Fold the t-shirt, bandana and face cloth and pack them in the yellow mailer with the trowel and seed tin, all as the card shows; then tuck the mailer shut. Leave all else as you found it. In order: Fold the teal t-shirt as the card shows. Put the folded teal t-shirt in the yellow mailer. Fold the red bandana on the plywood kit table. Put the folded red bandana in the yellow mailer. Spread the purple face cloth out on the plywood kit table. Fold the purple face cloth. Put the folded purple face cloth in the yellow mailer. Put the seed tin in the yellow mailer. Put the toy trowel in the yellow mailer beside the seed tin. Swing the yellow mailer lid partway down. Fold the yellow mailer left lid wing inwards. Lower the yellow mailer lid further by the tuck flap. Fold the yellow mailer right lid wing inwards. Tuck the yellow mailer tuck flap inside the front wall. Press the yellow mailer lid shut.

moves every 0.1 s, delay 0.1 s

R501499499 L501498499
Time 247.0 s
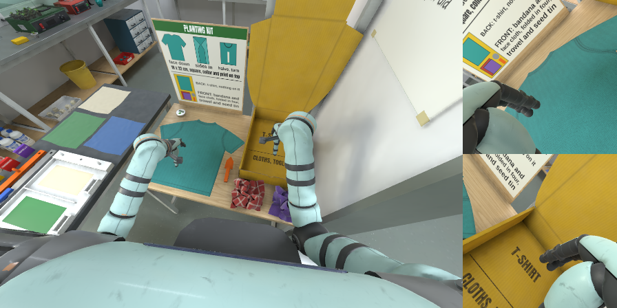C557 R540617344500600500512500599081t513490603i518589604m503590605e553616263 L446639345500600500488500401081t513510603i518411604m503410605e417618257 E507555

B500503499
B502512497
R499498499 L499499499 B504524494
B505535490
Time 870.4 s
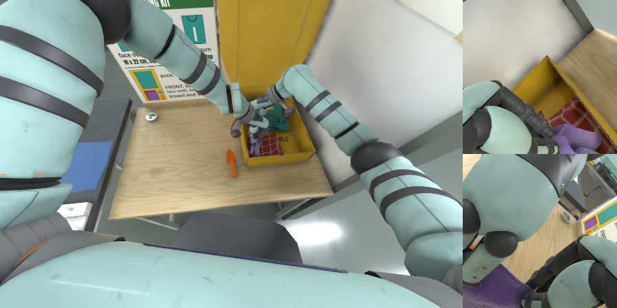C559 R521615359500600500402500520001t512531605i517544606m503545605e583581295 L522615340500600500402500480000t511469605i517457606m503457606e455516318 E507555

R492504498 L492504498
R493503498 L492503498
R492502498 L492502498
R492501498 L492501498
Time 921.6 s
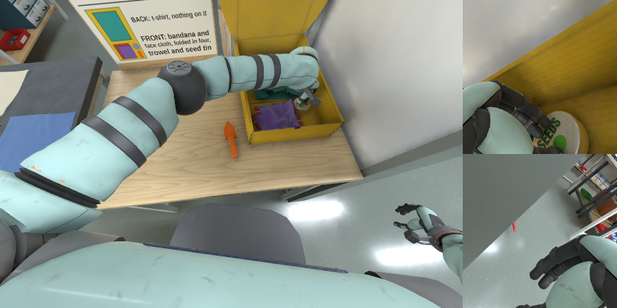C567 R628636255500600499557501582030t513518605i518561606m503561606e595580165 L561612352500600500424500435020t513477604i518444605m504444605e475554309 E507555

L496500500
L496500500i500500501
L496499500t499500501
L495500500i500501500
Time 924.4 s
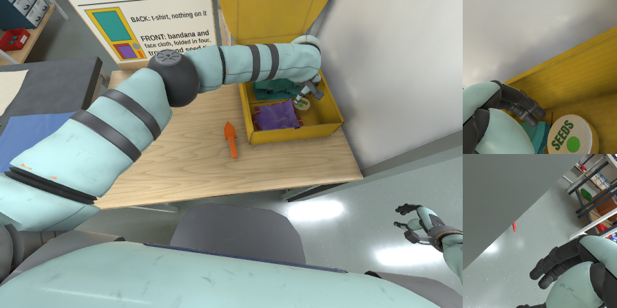C567 R628636255500600499557501582030t513518605i518561606m503561606e595580165 L559606352501600500425500434053t513493604i518427606m504428605e472551311 E507555

L501501498500498500500
L501502498
L501503498500499500500
L501504498500499500500
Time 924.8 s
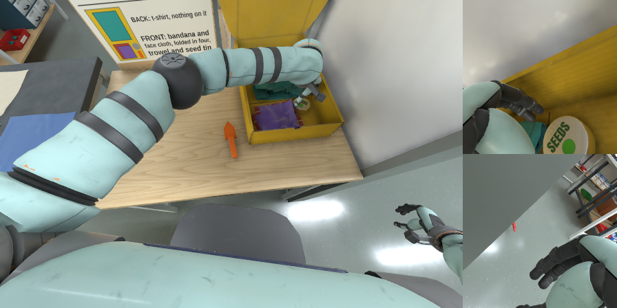C567 R628636255500600499557501582030t513518605i518561606m503561606e595580165 L560608351500600500427500432068t513501604i518421605m504420605e474551310 E507555

L500504498
L500504499
L500505499
L499505498
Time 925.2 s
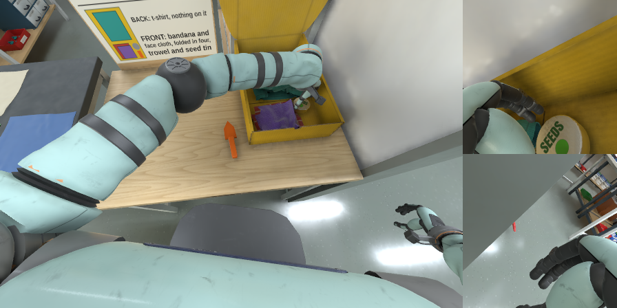C567 R628636255500600499557501582030t513518605i518561606m503561606e595580165 L561611351500600499427500431068t513501604i518421605m504420605e475553309 E507555

L498505499
L499506499
L499506499
L499504499
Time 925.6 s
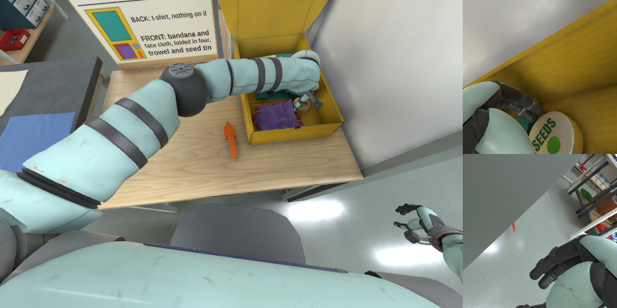C567 R628636255500600499557501582030t513518605i518561606m503561606e595580165 L561614351500600500427500431068t513501604i518421605m504420605e476555308 E507555

L499503499
L498502499
L498501499
L499499499
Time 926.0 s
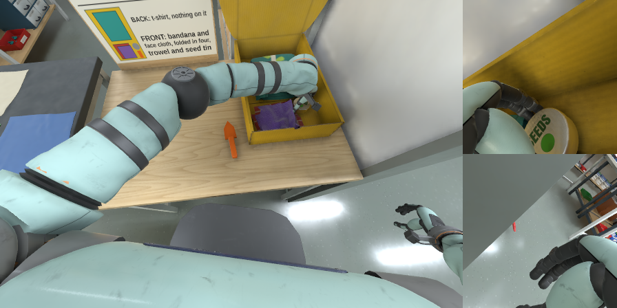C567 R628636255500600499557501582030t513518605i518561606m503561606e595580165 L561616351500600499427500431068t513501604i518421605m504420605e476556308 E507555

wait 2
Lt500496500i500503500m500503500
Lt500491500i500508500m500508500
Lt500498500i500501500m500501500
Lt500494500i500503500m500502500
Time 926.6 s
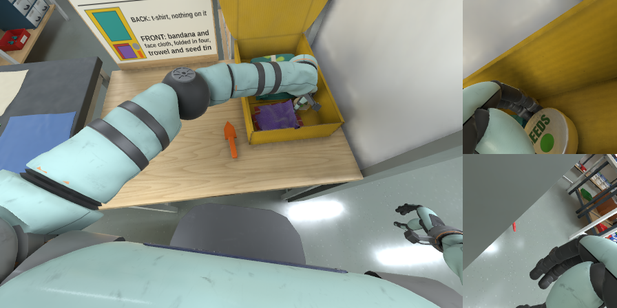C567 R628636255500600499557501582030t513518605i518561606m503561606e595580165 L561616351500600500427500431064t513499604i518422605m504422605e477556308 E507555

Lt500489500i500506500m500503500
Lt500487500i499509500m500505500
hold
Lt501489499m500505499
Li500508500
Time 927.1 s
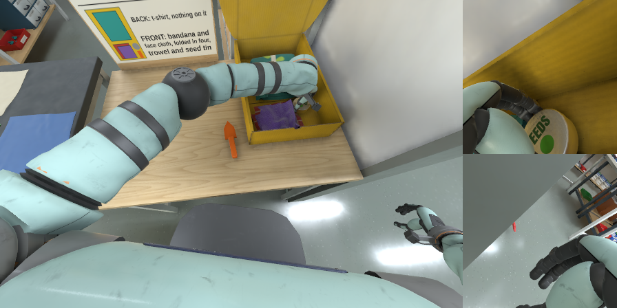C567 R628636255500600499557501582030t513518605i518561606m503561606e595580165 L561616351500600500427500431054t513493605i518426605m503426605e477556308 E507555

hold
hold
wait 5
L498498499
L496498500
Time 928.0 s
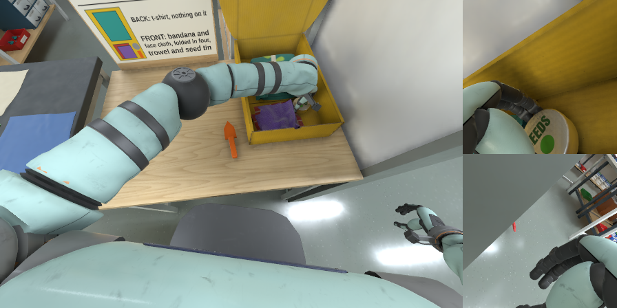C567 R628636255500600499557501582030t513518605i518561606m503561606e595580165 L561616351500600500427500431054t513493604i518427605m503426605e477556308 E507555

L495498501
L494498501
L494498501
L494498501
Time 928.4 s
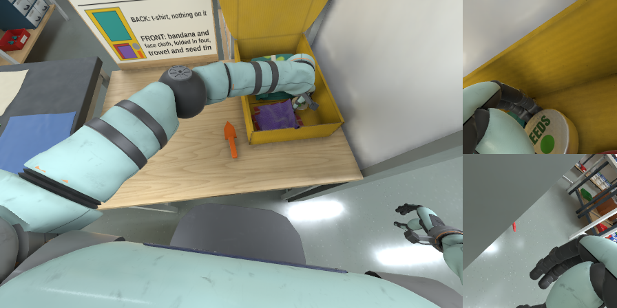C567 R628636255500600499557501582030t513518605i518561606m503561606e595580165 L559616352500600500427500431054t513493604i518427605m503426605e475556308 E507555

L495498500
L496498500
hold
hold
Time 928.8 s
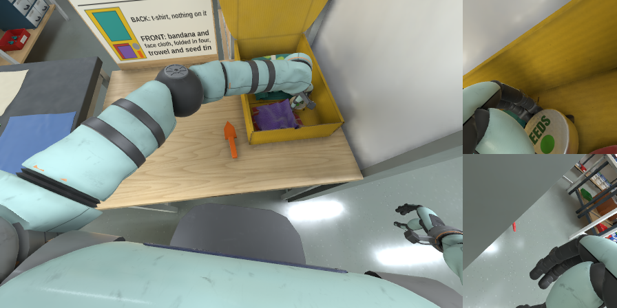C567 R628636255500600499557501582030t513518605i518561606m503561606e595580165 L558616352500600500427500431054t513493604i518427605m503426605e473556309 E507555

hold
Lt500490500i500507500m500504500
Lt500496500i500502500m500501500
Lt500504500i500497500m500497500
Lt500506500i500495500m500496500
Lt500506500i500495500m500496500
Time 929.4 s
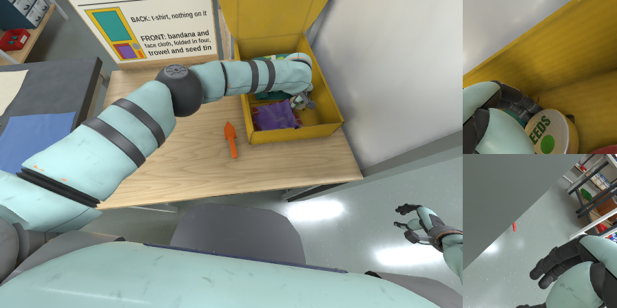C567 R628636255500600499557501582030t513518605i518561606m503561606e595580165 L558616352500600500427500431058t513495604i518425605m503424605e473556309 E507555

Li500497500m500498500
Lt500501500i500499500
hold
Li500501500
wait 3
L499497499
L499496499
L499493499
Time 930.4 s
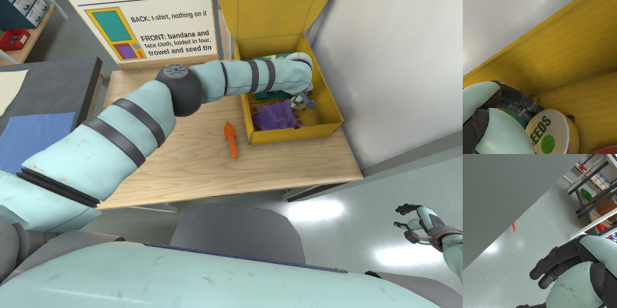C567 R628636255500600499557501582030t513518605i518561606m503561606e595580165 L558616352500600500427500431065t513499604i518422605m503422605e473556309 E507555

L499490499
L499487499
L499486499
L499486499
